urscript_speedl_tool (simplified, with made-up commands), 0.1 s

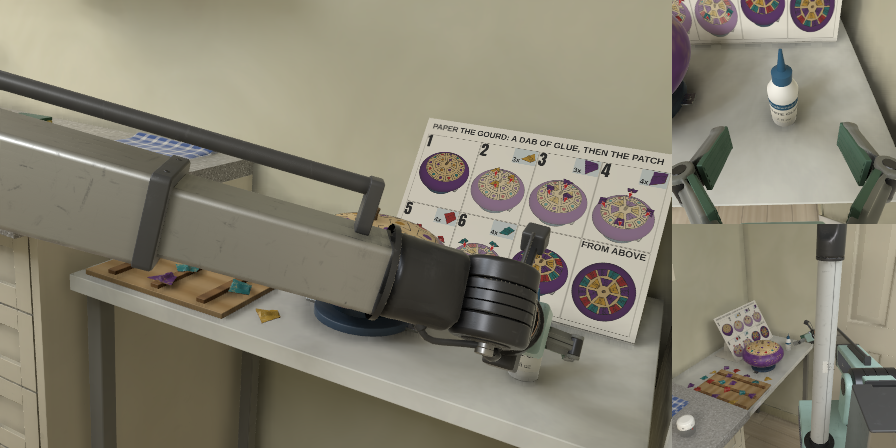R 248 333 698, 40 50 77, 88 0 -47, 96. Base. Camera 1215, 2 29 96, 100 -8 0

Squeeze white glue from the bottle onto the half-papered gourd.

speedl(in_tool([0.000, -0.001, 0.030, 0.00, 0.00, 0.00]), a=5)
rq_move(0)
set_base([0.000, 0.000, 0.00])
